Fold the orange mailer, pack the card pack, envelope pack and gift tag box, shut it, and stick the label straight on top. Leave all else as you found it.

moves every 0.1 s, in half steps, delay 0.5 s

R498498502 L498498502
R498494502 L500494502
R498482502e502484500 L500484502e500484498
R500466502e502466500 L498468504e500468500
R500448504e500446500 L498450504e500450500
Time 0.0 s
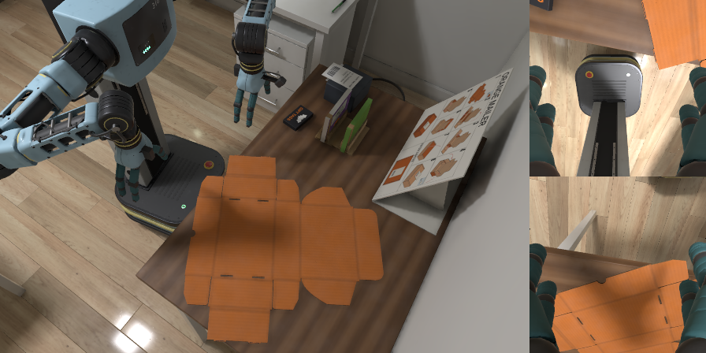C557 R429701380500600500539500592112t519434631i519566631m481566631r481434631e357670374 L495701439500600500461500408112t519566631i519434631m481434631r481566631e498657515

R498436504e502436498 L498434504e500438498
R498426504e504434498 L498426502e498434496
R498428502e504436498 L498428502e498434496
R500430502e504436498 L498430502e498436498
R498436502e502438498 L500436504e500438498
R498440504e502442500 L500440504e500442498
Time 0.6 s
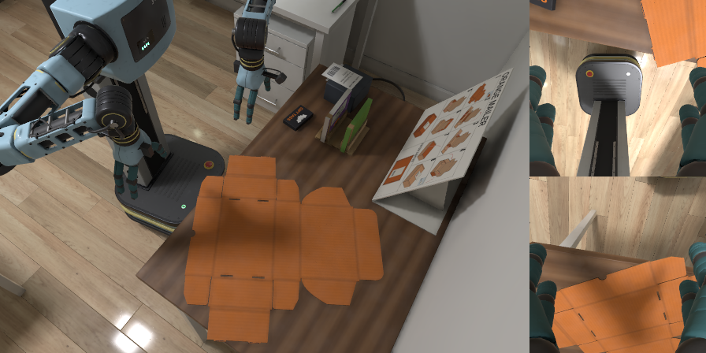C557 R429695380500600500539500592112t519434631i519566631m481566631r481434631e357663374 L495696439500600500461500408112t519566631i519434631m481434631r481566631e498650515

R498442504e500442500 L500442504e500442498
R498446502e498442500 L498446502e500444498
R500458502e496446502 L498458502e500452498
R498474502
hold
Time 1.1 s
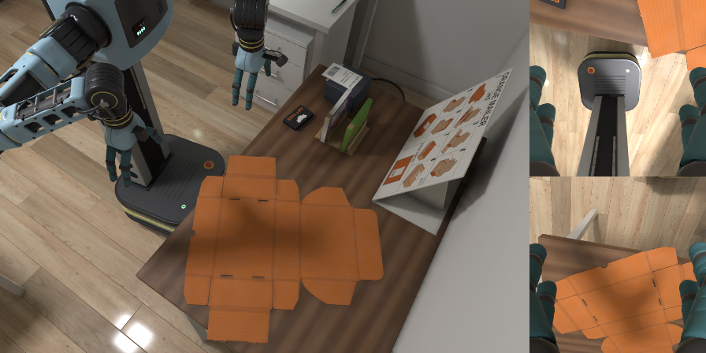C557 R429681380500600500539500592112t519434631i519566631m481566631r481434631e358651374 L495681439500600500461500408112t519566631i519434631m481434631r481566631e498637515

hold
hold
hold
L498496504 B501498499
B505491496
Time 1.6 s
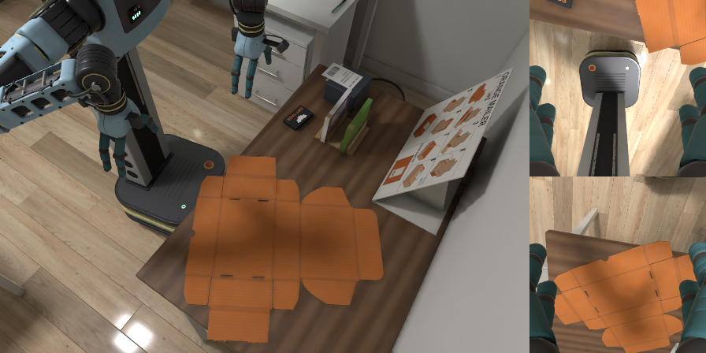C557 R429673380500600500539500592112t519434631i519566631m481566631r481434631e357642374 L495673439500600500461500408112t519566631i519434631m481434631r481566631e498629515

B510481492
B516470488
B520461485
B524453482
B527448479
B529444478
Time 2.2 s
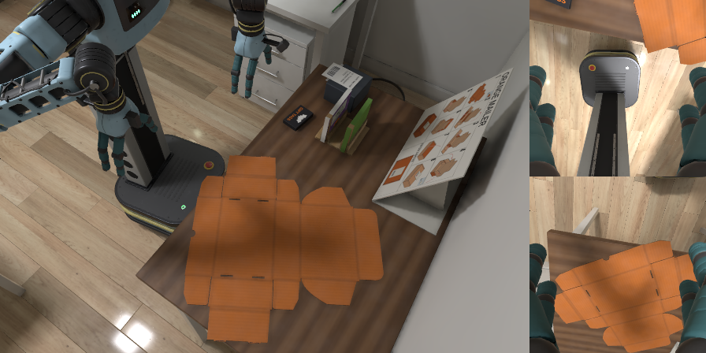C557 R428672379500600500540500592112t519434631i519566631m481566631r481434631e356642370 L495673437500600500460500408112t519566631i519434631m481434631r481566631e498629509

B529442477
B529442477
B528444477
B527448479
B524454482
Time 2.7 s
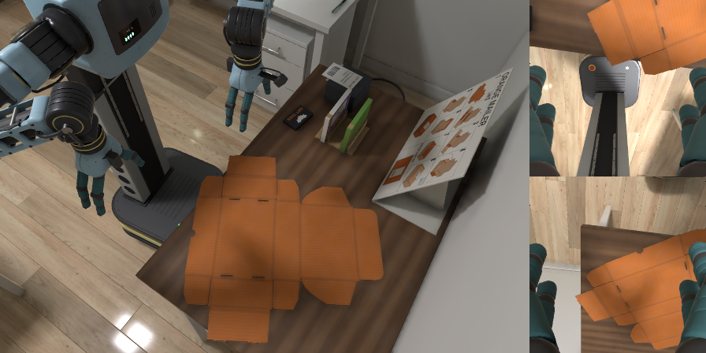C557 R423672349500600500546500589112t519434631i519566631m481566631r481434631e349642346 L493673403500600500454500411112t519566631i519434631m481434631r481566631e501629475

B520461485
B515470488
B510481492
B505491496
hold
